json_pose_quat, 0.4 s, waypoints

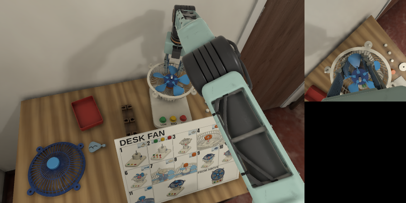R 739 -17 142, 12 -4 -99, -39 -92 -1, 42. Base. Camera 124 242 807, 56 -16 -81, -21 -98 4
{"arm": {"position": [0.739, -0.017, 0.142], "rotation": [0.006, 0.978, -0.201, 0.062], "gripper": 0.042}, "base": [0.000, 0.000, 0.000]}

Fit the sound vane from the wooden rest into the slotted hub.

{"arm": {"position": [0.739, -0.017, 0.140], "gripper": 0.057}}
